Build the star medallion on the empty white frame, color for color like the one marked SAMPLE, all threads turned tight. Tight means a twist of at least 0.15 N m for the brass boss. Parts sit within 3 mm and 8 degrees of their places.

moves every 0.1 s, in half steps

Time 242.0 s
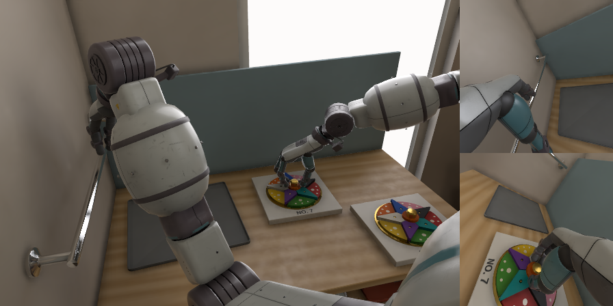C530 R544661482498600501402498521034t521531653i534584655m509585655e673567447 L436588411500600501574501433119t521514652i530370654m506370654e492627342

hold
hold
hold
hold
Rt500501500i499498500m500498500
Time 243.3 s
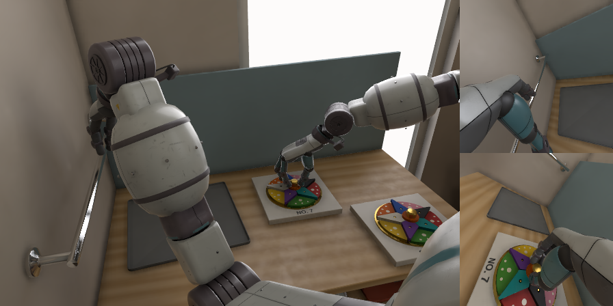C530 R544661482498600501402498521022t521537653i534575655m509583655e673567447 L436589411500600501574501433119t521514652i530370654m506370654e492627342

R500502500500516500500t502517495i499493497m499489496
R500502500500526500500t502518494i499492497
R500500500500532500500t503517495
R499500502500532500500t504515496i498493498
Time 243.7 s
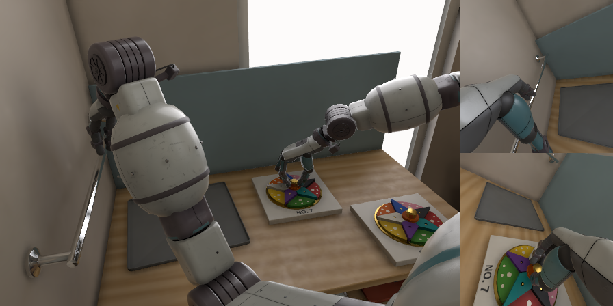C530 R544661481497600501407497535020t519538653i534574654m508583655e674567447 L436588411500600501574501433119t521514652i530370654m506370654e492627342

R499500502501526498500t504518495i498492498m500489496
R501500503501516498500t505520494i498491497m500488495
R501500503t506523493i497490496m500487495
hold
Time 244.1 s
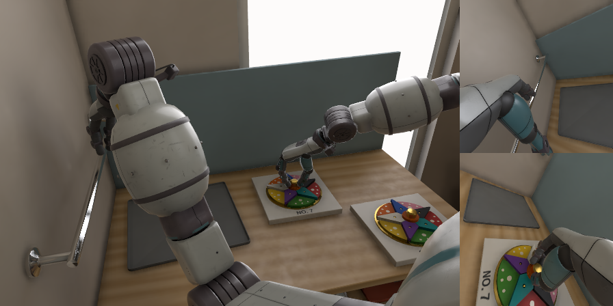C530 R544661481497600501411497546020t517538652i535575654m509583655e674567447 L436588411500600501574501433119t521514652i530370654m506370654e492627342

hold
R501500503501518498500
R499500502501532498500
R499500502501526498500
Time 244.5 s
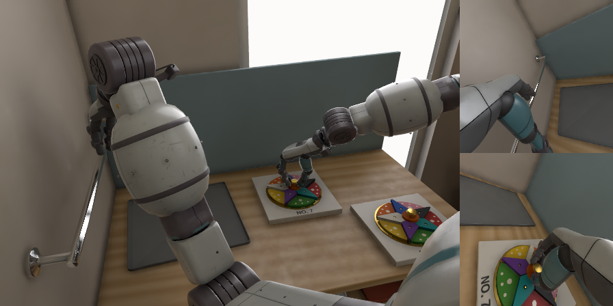C530 R544661481497600501418497557020t516538652i534575654m510583655e674568447 L436589411500600501574501433119t521514652i530370654m506370654e492627342

hold
hold
hold
R499500502499516497500
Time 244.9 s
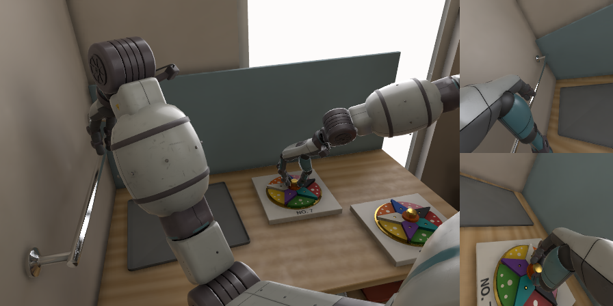C530 R544661481497600502419497559020t516538652i534575654m510583655e674568447 L436588411500600501574501433119t521514652i530370654m506370654e492627342

R499500502499526497500t509522493
R500500500501522498500
hold
Rt511523493m498486494
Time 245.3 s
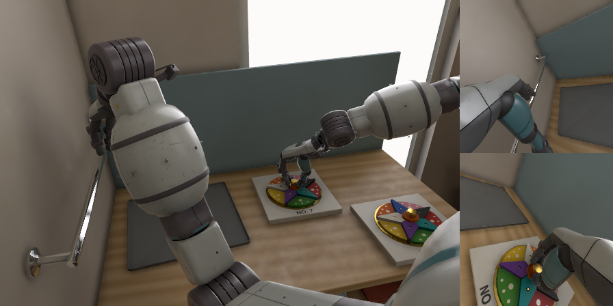C530 R544661481498600502427497568021t514538652i534575654m510583655e673569447 L436589411500600501574501433119t521514652i530370654m506370654e492628342

hold
Rt509517496i499492498m499489496
Rt503506499i500497499m500496499
Rt500499500i500501500m501500500
R500500500498500499500m500501500
R500500500498496499500t500499500i499501500
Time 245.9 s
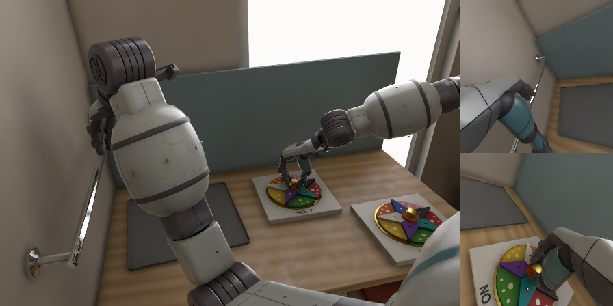C530 R544661482498600502427497568023t514537652i534576654m510584655e673569447 L436589411500600501574501433119t521514652i530370654m506370654e492627342

R500500500500474500500t500499500i500502500m500502500
R501502498500452500500t500497500i500504500m500504500e504478500
R502500501500442500500t503494500i500508500
R501498503500446500500t506494500i500507500m500502499
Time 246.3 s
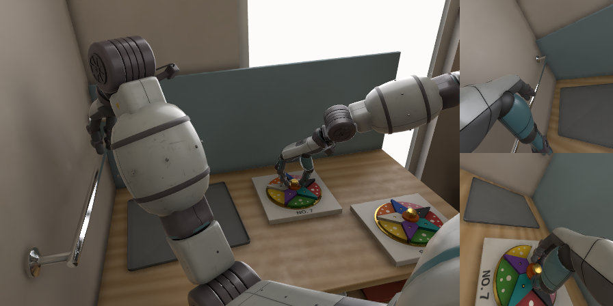C530 R544661482498600502409498542032t516532652i534582654m510588655e673566447 L436588411500600501574501433119t521514652i530370654m506370654e493627342

R502504501498454499500m500499499
R499500502497472501500t504500500m500498499
R499498502499488502500t502501501m499498500
hold
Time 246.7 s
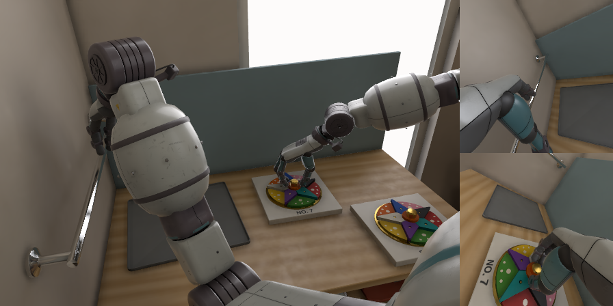C530 R544661482498600501403498525034t521531653i534585654m509586654e673566447 L436589411500600501574501433119t521514652i530370654m506370654e493627342

hold
Rm500499500
Ri500501500
Rt500504500i500497500m500496500
Rt500506500i500496500m500495500
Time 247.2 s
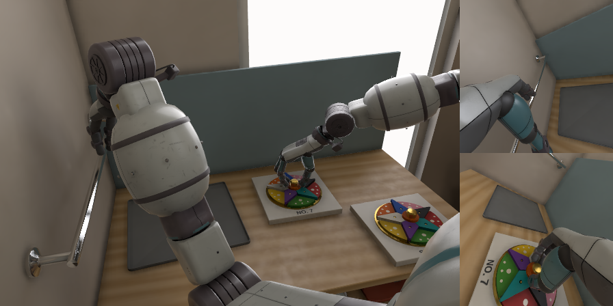C530 R544661482498600501403497525030t521533653i534584654m509583655e673566447 L436589411500600501574501433119t521514652i530370654m506370654e493627342

Rm500495500
R501500498500502500500t500506500i500496501m500500499
Rt500505499i500496500m500500499
Rt501501499i500495500
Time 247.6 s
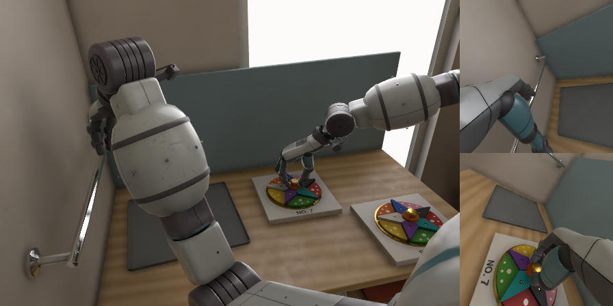C530 R544661482498600501404498526024t520537653i534578655m509584655e673565447 L436589411500600501574501433119t521514652i530370654m506370654e493627342

Ri500494500
R500500500500502500500t501500500m500499500
R500500500500506500500t501505499i499499499m500497499
R500500500500514500500t502514497i498496498m500494498
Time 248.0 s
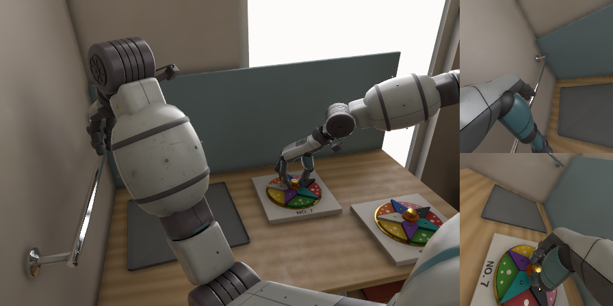C530 R544661481498600501404498529022t521537653i534576655m509583655e673565447 L436589411500600501574501433119t521514652i530370654m506370654e493627342

R502500501500522500500t502518495i498494497m500492497
R502500501500530500500
R501500503500532500500t503518494i499491497m500490496
R500500504501530498500t504520494i498490497m499488496
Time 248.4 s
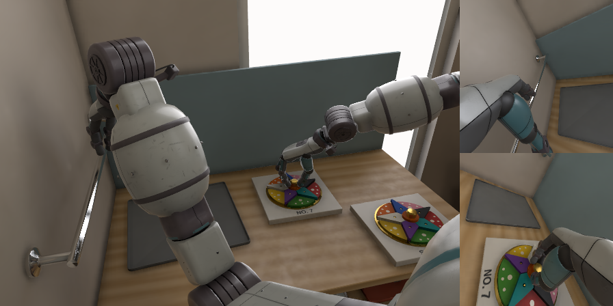C530 R544661481497600501412497547020t518539652i534576654m509584655e674566447 L436589411500600501574501433119t521514652i530370654m506370654e493627342

R500500504501520498500t505522493i498489496m499487495
Rt506522493
hold
R502498505501502498500
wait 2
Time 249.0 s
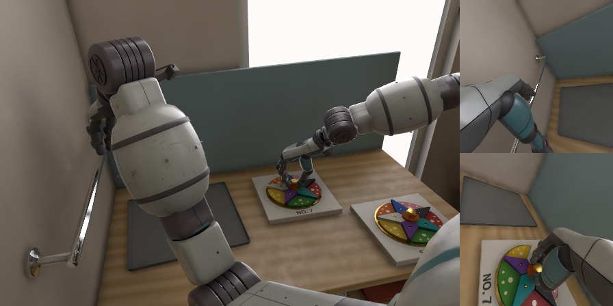C530 R544661481497600501415497552020t516539652i535575654m509584655e674567447 L436589411500600501574501433119t521514652i530370654m506370654e493627342

R501500507501512498500
R500500506501528498500
R500498506501530498500
hold
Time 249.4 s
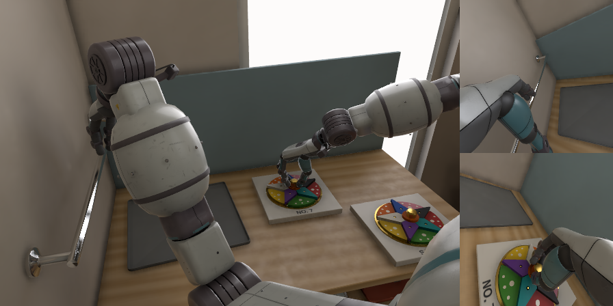C530 R544661481497600501421497561019t517540652i535574654m509585655e673568447 L436588411500600501574501433119t521514652i530370654m506370654e493627342

R502498505501506498500
hold
hold
R503500503501514498500
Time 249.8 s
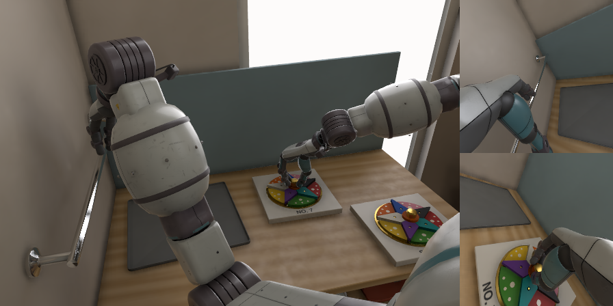C530 R544661481497600501424497564019t518540652i535574654m509585655e673568447 L436588411500600501574501433119t521514652i530370654m506370654e493627342

R501498503501526498500
R501498503501522498500
Ri498492498m499485495
hold
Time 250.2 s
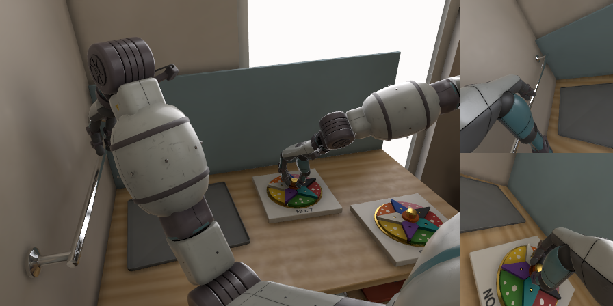C530 R543661481498600502432497573018t518541652i534572653m509585655e672569447 L436589411500600501574501433119t521514652i530370654m506370654e493627342

hold
Rt503516495i498495498m499488496
Rt501506499i499498499m500496499
Rt500499500i500501500m500501500
hold
Rt500499500i500501500m500501500
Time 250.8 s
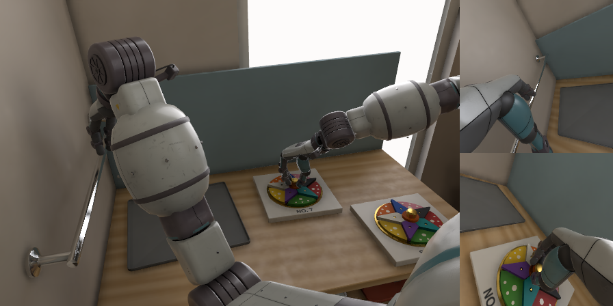C530 R544661481498600502432497573020t518539652i534573654m509586655e672569447 L436589411500600501574501433119t521514652i530370654m506370654e493627342

Rt500499500i500502500m500502500
Rt500497500i500504500m500504500
Rt501491500i500510500m500506499
Rt502488500i500514500m500508499
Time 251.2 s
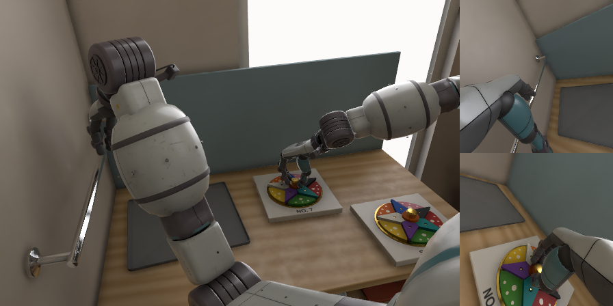C530 R544661482498600502432497573032t518533652i534580654m509591655e672569447 L436589411500600501574501433119t521514652i530370654m506370654e493627342

Rt503490501i500513501
Rm500502500
Rm500498500
Rt501499500
Rm500497500
